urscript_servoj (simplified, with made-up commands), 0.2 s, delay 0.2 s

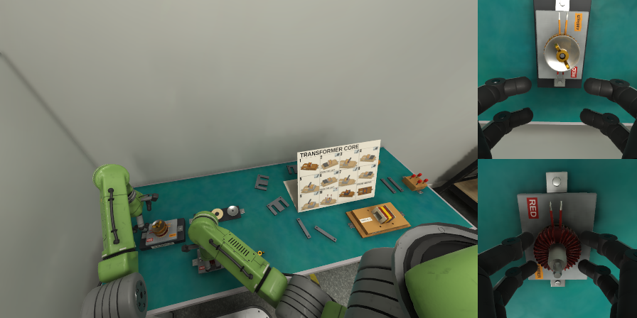R joints -40 -30 72 51 38 -114 77, 358 37 42, 0 0 -100, 100 2 0, 48, tips 19 -32 146, 18 32 146, -18 32 146, -18 -32 146. L joints 10 -11 68 53 56 -143 47, 504 271 158, 0 0 -100, -100 0 0, 49, tips 19 33 132, 18 -33 132, -18 -33 132, -18 33 132. Torso joints 795. Base. Head -12 46. Camera 112 -15 823, 68 -14 -72, -21 -98 0
right: servoj([-0.7008, -0.5221, 1.2493, 0.8968, 0.6555, -1.9836, 1.3370])
right: rq_move(159)
right: set_thumb([0.019, -0.032, 0.146])
right: set_index([0.018, 0.032, 0.146])
right: set_middle([-0.018, 0.032, 0.146])
right: set_ring([-0.018, -0.032, 0.146])
left: servoj([0.1700, -0.1888, 1.1955, 0.9244, 0.9860, -2.5033, 0.8174])
left: rq_move(155)
left: set_thumb([0.019, 0.033, 0.132])
left: set_index([0.018, -0.033, 0.132])
left: set_middle([-0.018, -0.033, 0.132])
left: set_ring([-0.018, 0.033, 0.132])
set_torso([0.795])
set_base([0.000, 0.000, 0.0000])
set_head([-0.2089, 0.8015])

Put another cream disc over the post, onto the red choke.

right: servoj([-0.6236, -0.6479, 1.4418, 1.0054, 0.8134, -2.2520, 1.3501])
right: rq_move(141)
right: set_thumb([0.019, -0.036, 0.147])
right: set_index([0.018, 0.036, 0.146])
right: set_middle([-0.018, 0.036, 0.146])
right: set_ring([-0.018, -0.036, 0.146])
left: servoj([0.0390, -0.1904, 1.2136, 0.8913, 0.9599, -2.4699, 0.9227])
set_torso([0.797])
set_base([0.000, 0.000, 0.0001])
